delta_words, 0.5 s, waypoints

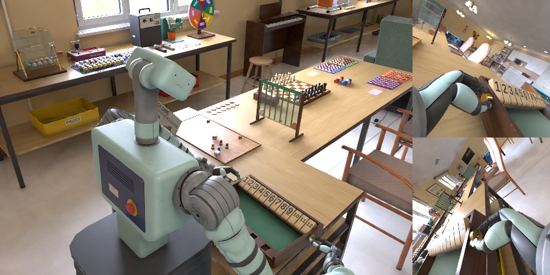R 394 929 897, -60 1 80, 75 34 56, 10, tips 12 23 105, 13 54 105, 5 38 58. L 140 928 1235, 59 21 -78, -80 1 -60, 15, tips 13 -24 104, 20 -52 105, 5 -51 105. Base. Camera 973, 1 50 87, 100 -1 0

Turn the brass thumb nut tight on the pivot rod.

R right 0 tipaway 0 open 6t494497500i506504500m500500499 L left 1 tipaway 0 close 15t499487496i499507498m501506497 B500500500
